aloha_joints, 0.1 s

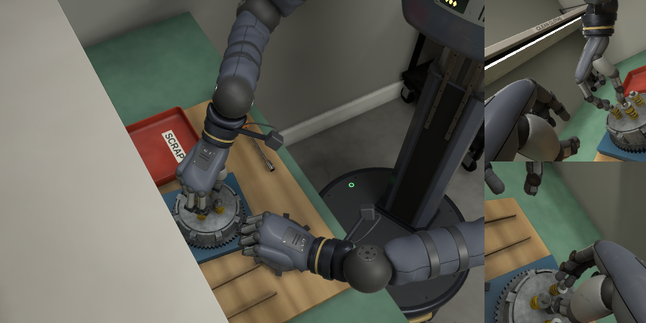R joints 26 31 -29 100 23 -75 28, 576 -221 125, -1 -1 -100, 100 6 -1, 19, tips 15 30 125, 24 64 125, 6 64 126, -10 40 66, -21 39 59. L joints 50 14 -58 62 117 -39 -75, 612 -91 181, 15 -60 -79, -19 76 -62, 13, tips 15 -27 124, 15 -66 125, 7 -43 74, -10 -40 66, -21 -39 60. Torso joints 857. Base. Camera 999 203 1117, -44 -36 -82, -63 78 0
[0.877, 0.245, -1.017, 1.088, 2.040, -0.687, -1.317, 0.13, 0.015, -0.027, 0.124, 0.015, -0.066, 0.125, 0.007, -0.043, 0.074, -0.010, -0.040, 0.066, -0.021, -0.039, 0.060, 0.449, 0.540, -0.507, 1.751, 0.395, -1.304, 0.489, 0.20, 0.015, 0.030, 0.125, 0.024, 0.064, 0.125, 0.006, 0.064, 0.126, -0.010, 0.040, 0.066, -0.021, 0.039, 0.059, 0.857, 0.000, 0.000, 0.000]

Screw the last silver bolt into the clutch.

[0.877, 0.245, -1.017, 1.087, 2.040, -0.687, -1.317, 0.13, 0.015, -0.027, 0.124, 0.015, -0.066, 0.125, 0.006, -0.043, 0.074, -0.010, -0.040, 0.066, -0.021, -0.039, 0.060, 0.499, 0.658, -0.547, 1.676, 0.819, -1.131, -0.020, 0.20, 0.015, 0.029, 0.125, 0.024, 0.064, 0.125, 0.006, 0.064, 0.126, -0.010, 0.041, 0.066, -0.022, 0.039, 0.060, 0.857, 0.000, 0.000, 0.000]
